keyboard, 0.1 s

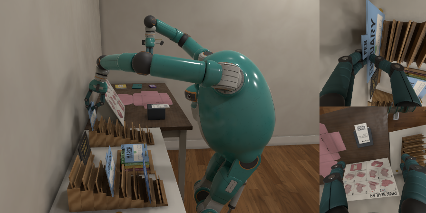R -57 209 1658, -1 100 0, -2 0 -100, 126, tips 0 -75 146, 12 74 147, -12 74 147. L -330 393 1305, -29 96 -3, 95 29 10, 0, tips 0 0 141, 12 -13 149, -12 -13 149. Base. Camera 576, 0 28 96, 100 -1 0

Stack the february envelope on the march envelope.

L> a2 r15 s8 l1
